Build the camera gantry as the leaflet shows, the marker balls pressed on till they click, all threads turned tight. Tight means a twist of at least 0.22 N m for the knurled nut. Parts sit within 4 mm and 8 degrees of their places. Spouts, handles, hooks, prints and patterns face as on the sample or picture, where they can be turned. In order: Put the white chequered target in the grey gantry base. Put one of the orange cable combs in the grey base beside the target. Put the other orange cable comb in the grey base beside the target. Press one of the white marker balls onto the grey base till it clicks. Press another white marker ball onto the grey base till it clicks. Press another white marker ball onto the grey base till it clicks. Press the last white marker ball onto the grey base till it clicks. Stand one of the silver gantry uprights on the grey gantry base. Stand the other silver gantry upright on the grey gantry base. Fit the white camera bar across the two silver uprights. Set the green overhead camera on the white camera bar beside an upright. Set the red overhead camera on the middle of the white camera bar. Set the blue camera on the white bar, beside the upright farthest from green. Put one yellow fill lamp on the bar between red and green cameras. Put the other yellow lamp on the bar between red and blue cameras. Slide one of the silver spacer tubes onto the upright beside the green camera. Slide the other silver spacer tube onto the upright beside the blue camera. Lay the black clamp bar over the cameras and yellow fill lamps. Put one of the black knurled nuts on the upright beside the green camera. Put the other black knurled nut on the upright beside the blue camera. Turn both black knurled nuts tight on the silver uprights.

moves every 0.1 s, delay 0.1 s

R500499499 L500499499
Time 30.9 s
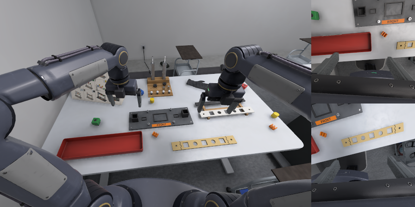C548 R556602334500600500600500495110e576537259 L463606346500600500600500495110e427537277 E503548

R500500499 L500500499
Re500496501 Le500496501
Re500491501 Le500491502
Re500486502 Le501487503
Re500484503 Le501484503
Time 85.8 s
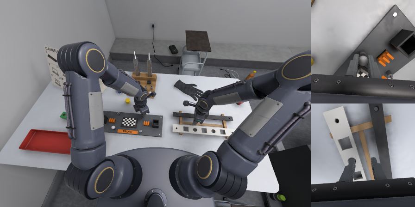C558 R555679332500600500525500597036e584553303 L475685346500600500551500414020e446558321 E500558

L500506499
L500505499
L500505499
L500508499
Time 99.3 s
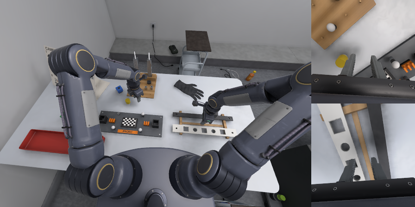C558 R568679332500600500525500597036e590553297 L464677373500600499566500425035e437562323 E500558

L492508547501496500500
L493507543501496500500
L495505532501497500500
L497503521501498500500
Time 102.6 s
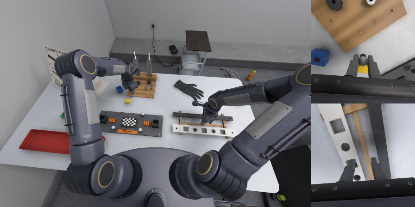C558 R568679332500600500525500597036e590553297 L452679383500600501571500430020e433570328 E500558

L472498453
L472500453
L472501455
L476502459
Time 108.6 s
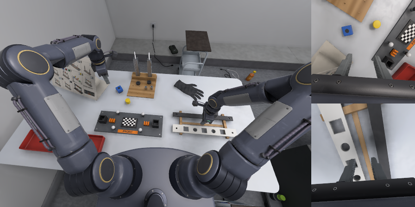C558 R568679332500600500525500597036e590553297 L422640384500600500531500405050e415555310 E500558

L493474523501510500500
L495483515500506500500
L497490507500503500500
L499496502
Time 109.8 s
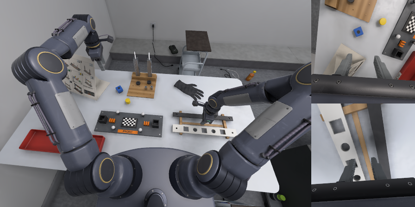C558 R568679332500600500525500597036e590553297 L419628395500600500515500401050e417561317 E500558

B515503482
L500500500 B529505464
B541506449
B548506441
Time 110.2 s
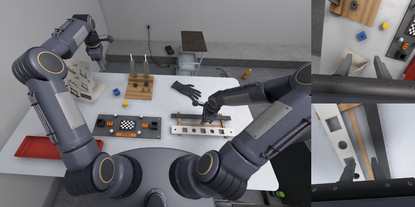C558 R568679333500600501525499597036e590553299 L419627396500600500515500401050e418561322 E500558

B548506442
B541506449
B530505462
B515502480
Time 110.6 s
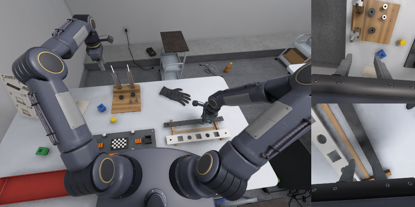C558 R568679332500600500525500597036e590553296 L419628394500600499515499401050e417561316 E500558

hold
hold
hold
hold
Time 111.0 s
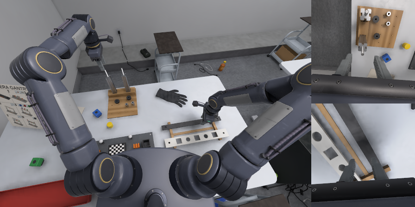C558 R568679332500600500525500597036e590553297 L419627394500600500515500401050e417561316 E500558

hold
hold
hold
L500508499
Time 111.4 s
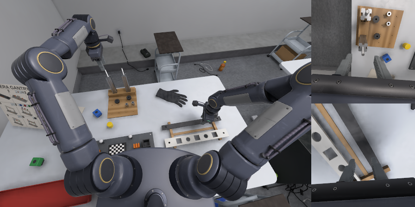C558 R568679332500600500525500597036e590553297 L419628395500600500515500401050e417561316 E500558

L500517499
L500525499
L500527499
L500522499
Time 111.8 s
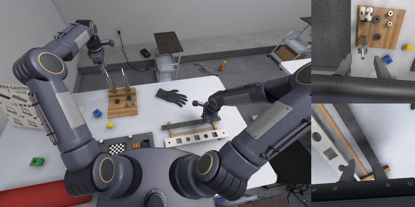C558 R568679332500600500525500597036e590553297 L419633395500600500515500401050e416563317 E500558

L500516499
L500508498500501500500
hold
L499499499
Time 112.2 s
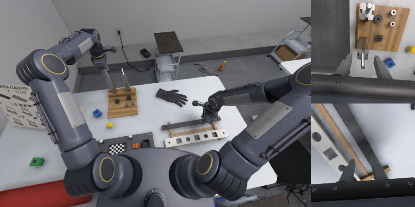C558 R568679332500600500525500597036e590553297 L419642395500600499515499401050e416565319 E500558

hold
L500500499
L500506499
L500513499
L499518499
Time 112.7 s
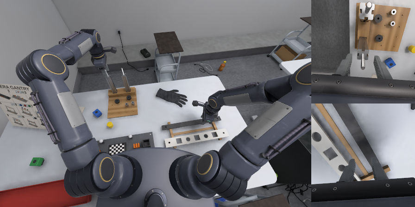C558 R568679332500600500525500597036e590553297 L419643395500600500514500401050e416565319 E500558

L499519500501500501500
L499517500
L500513499
L500506499
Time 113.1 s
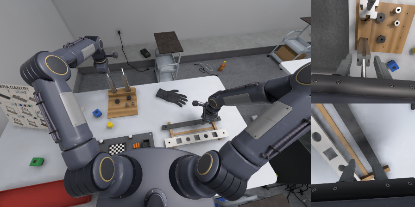C558 R568679332500600500525500597036e590553297 L419651395500600500515500401050e415567320 E500558

hold
hold
L500499499500500500466
hold
hold
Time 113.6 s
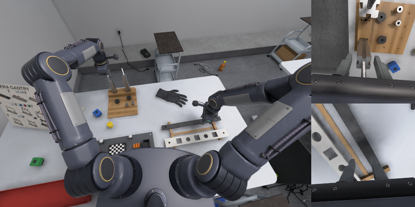C558 R568679332500600500525500597036e590553297 L418653395499600500515500401050e415568321 E500558

hold
hold
hold
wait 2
L500487499
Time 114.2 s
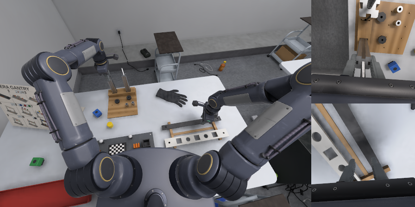C558 R568679332500600500525500597036e590553297 L418653395499600500515500401030e415568321 E500558

L500474498
L500467497
L499468493
L496477481500500499500
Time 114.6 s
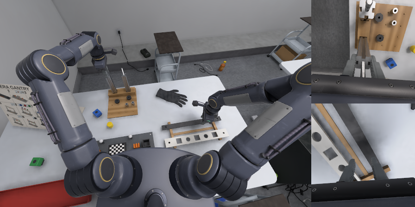C558 R568679332500600500525500597036e590553297 L419643394500600500514500401030e415565319 E500558

L493488467
L490494454
L489495448
L489496445499499500500
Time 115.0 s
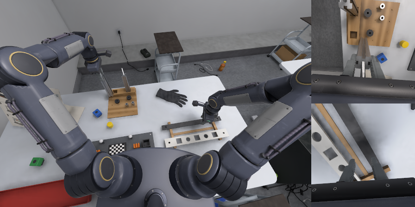C558 R568679332500600500525500597036e590553297 L415638379500600501515501401030e412555307 E500558

L489497445
L489497446
L488496445
L489496445
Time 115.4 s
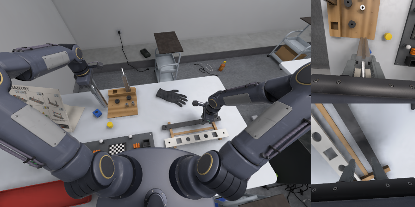C558 R568679332500600500525500597036e590553297 L411637356500600500515500401030e409544288 E500558

L489496446
L489496447500499500500
L489496446
L489497445
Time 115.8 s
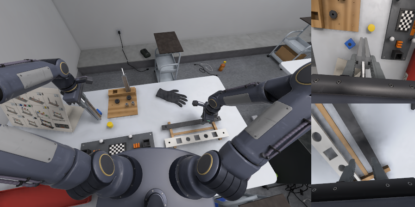C558 R568679332500600500525500597036e590553298 L406636335500600500516500401030e412537268 E500558

L489497445
L489496446
L489496446
L489496446
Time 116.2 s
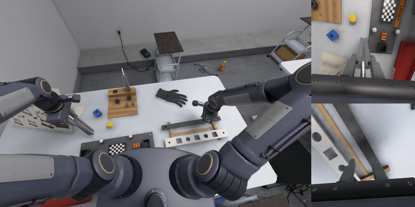C558 R568679332500600500525500597036e590553298 L401635309500600501516501401030e421533249 E500558

L489497447499499500500
L491498454
L492501464
L495507479500500501500
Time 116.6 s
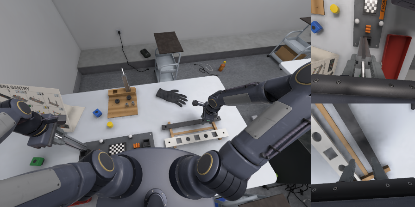C558 R568679333500600500525500597036e590553298 L397635288500600500517500401030e432533235 E500558

L498511491
L499508497
hold
hold
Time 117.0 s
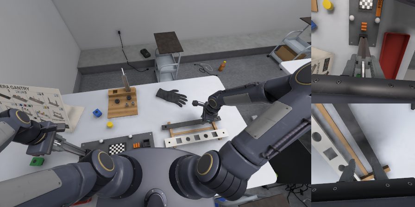C558 R568679332500600500525500597036e590553298 L396638284500600500517500401030e434533234 E500558

hold
L500500500
L499502501
L499504501501500500500
L499505500
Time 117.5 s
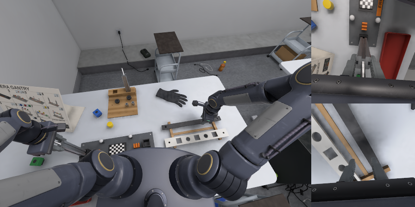C558 R568679333500600500525500597036e590553298 L396639285500600500517500401030e433533234 E500558

L500505499
L500505499
L500504498
L500505499
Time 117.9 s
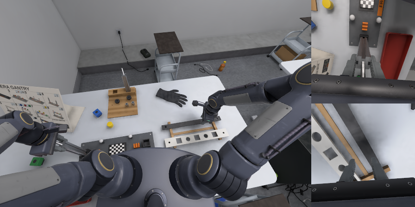C558 R568679333500600500525500597036e590553298 L396642285500600501517501401030e432533236 E500558

L500505499
hold
L500500500
hold
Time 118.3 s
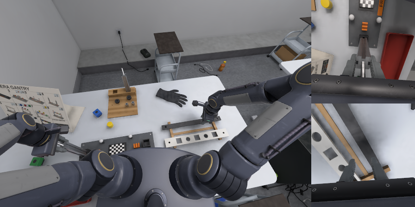C558 R568679333500600500525500597036e590553298 L396644284500600501517501401030e431532237 E500558

hold
L500505499
L500511499
L500514499
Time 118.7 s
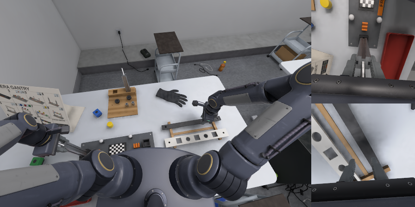C558 R568679333500600500525500597036e590553298 L396645285500600501517501401030e430532239 E500558

L500513500
L500512499
L500510499
L500506499
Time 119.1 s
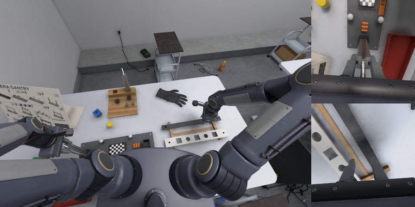C558 R568679333500600500525500597036e590553298 L396651284500600501517501401030e426532244 E500558

hold
hold
L500501499500500500513
hold
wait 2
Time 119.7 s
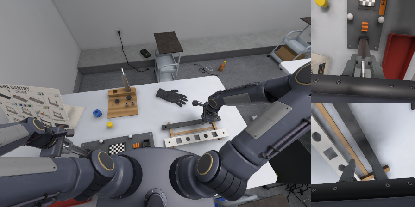C558 R568679333500600500525500597036e590553298 L396652285500600501517501401030e425532245 E500558

hold
L500497499
L500487499
L500475499e518499480
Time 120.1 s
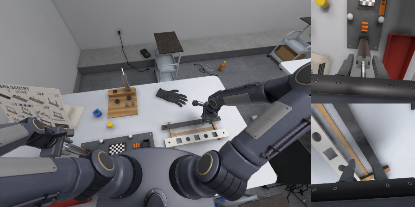C558 R568679332500600500525500597036e590553298 L396652284500600501517501401043e425532245 E500558

L500463499
L500457499
L500456500
L501463501500501500508
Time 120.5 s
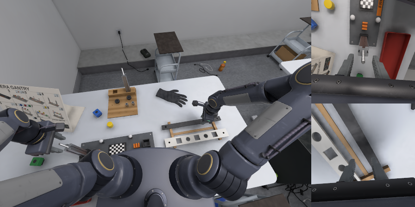C558 R568679333500600500525500597036e590553298 L396635284499600501517501401043e434533234 E500558

L504474507
L507486516499500499500
L512495529
L517500540
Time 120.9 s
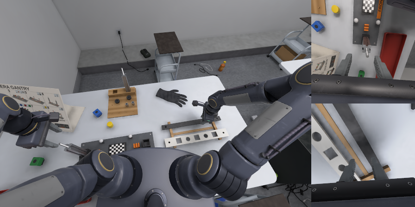C558 R568679333500600500525500597036e590553298 L398626290500600500517500401051e437534229 E500558

L520501546
L520500547
L521500549
L521501548501501500500
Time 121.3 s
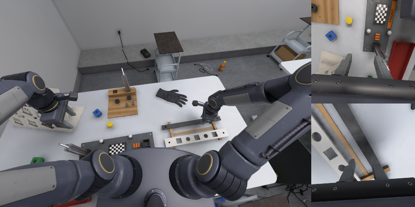C558 R568679333500600500525500597036e590553298 L407626310500600499517499401051e426533240 E500558

L520500547
L520500548
L521500548
L521500546
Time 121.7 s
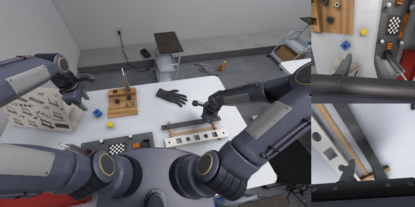C558 R568679332500600500525500597036e590553298 L416626331500600500516500401051e416534258 E500558

L520500546
L520500547500501500500
L520500547e494517547
L521500548
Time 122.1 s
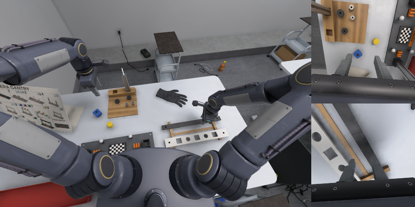C558 R568679332500600500525500597036e590553298 L424627352500600499515499401051e411539278 E500558

L521500548
L521500547
L520500546
L520501546
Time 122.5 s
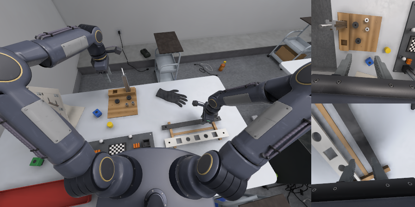C558 R568679332500600500525500597036e590553298 L432627371500600499515499401051e413548298 E500558

L519506545501501500500
L518513542
L514523534
L510530523
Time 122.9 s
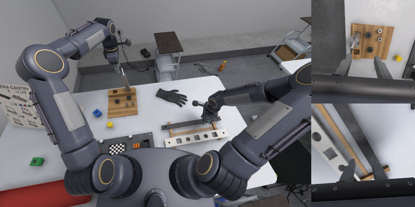C558 R568679332500600500525500597036e590553297 L442631393500600499514499401051e420559316 E500558

L505528513
L502522506
L500511502
L500503499
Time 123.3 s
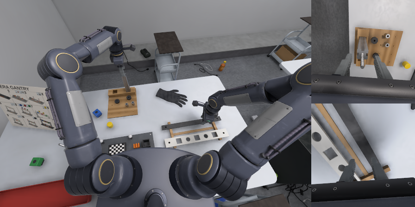C558 R568679332500600500525500597036e590553297 L444642398500600500514500401051e424567324 E500558

hold
hold
L499506499
L499513500
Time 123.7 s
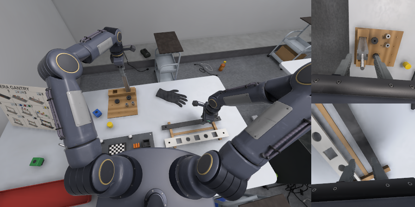C558 R568679332500600500525500597036e590553297 L444643398500600500514500401051e424568324 E500558

L499518500
L499518499
L499516499
L499512499
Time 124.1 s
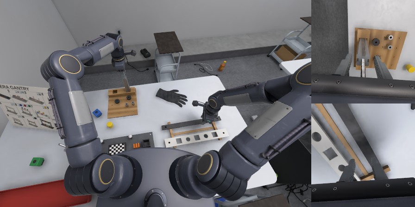C558 R568679332500600500525500597036e590553297 L444650398500600500514500401051e423570325 E500558

L499507499
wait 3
L500499499500500500465
hold
hold
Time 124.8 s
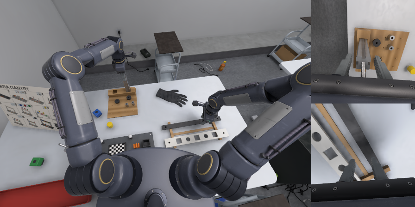C558 R568679332500600500525500597036e590553297 L443653399500600500514500401051e423571326 E500558

hold
hold
hold
hold
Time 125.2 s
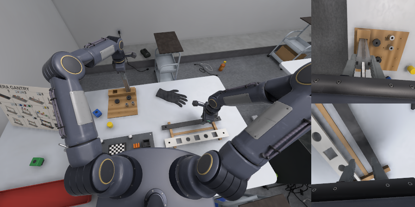C558 R568679332500600500525500597036e590553297 L443653399500600500514500401030e423572326 E500558

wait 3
R510499499 L499488499
R521499499 L500476499
R530499499 L501468498
R534500499 L502468495
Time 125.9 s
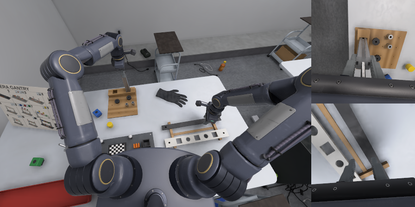C558 R574679332500600500525500597036e592553295 L444647398500600500514500401030e423570325 E500558

R529500499 L508477488501501500500
R521499499 L516487479
R511499499 L523493468500502500500
L527495461500503500500e496480482
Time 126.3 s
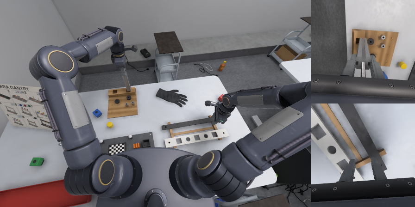C558 R584679332500600500525500597036e596554291 L447639394500600501513501401030e423563320 E500558

L529497458500504500500e497481482
L529498458499504499500e502482482
L530497459499504499500e504484484
L530497458500503500500
